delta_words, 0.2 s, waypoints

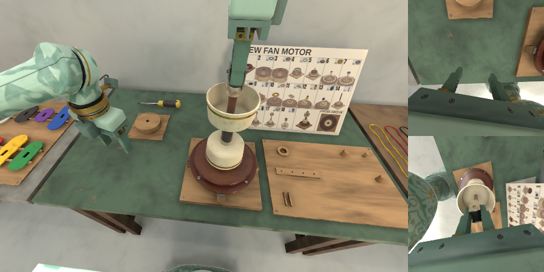R 57 151 270, 0 100 1, 10 -1 99, 21. L -232 355 269, 0 100 0, 93 -1 -36, 60. Base. Head 6 50. Camera 495, 0 77 64, 100 0 0

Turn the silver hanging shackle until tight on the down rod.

R right 0 tipaway 0 close 4 L right 0 B500500500 E500500
